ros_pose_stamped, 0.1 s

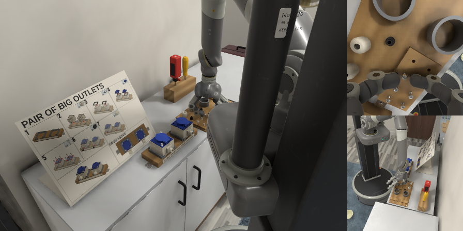R 557 101 24, 0 0 -100, -29 -96 0, 14, tips 0 -20 158, 30 125 157, 0 18 160, -30 124 157. Base. Camera -335 336 674, 81 -8 -58, -10 -99 -1
pose: {position: {x: 0.5575, y: 0.1015, z: 0.0238}, orientation: {x: 0.989, y: -0.146, z: -0.002, w: 0.001}}
gripper: {position: 0.0145}
thumb: {thumb_x: 0.0000, thumb_y: -0.0202, thumb_z: 0.1583}
index: {index_x: 0.0303, index_y: 0.1246, index_z: 0.1568}
middle: {middle_x: 0.0000, middle_y: 0.0175, middle_z: 0.1603}
ring: {ring_x: -0.0303, ring_y: 0.1243, ring_z: 0.1568}
base: {forward: 0.0000, left: 0.0000, turn_left: 0.000}

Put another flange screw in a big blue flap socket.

pose: {position: {x: 0.5576, y: 0.1013, z: 0.0258}, orientation: {x: 0.989, y: -0.146, z: -0.002, w: 0.001}}
gripper: {position: 0.0059}
thumb: {thumb_x: 0.0000, thumb_y: -0.0152, thumb_z: 0.1583}
index: {index_x: 0.0303, index_y: 0.1246, index_z: 0.1567}
middle: {middle_x: 0.0000, middle_y: 0.0130, middle_z: 0.1603}
ring: {ring_x: -0.0303, ring_y: 0.1241, ring_z: 0.1570}
base: {forward: 0.0002, left: 0.0000, turn_left: 0.000}
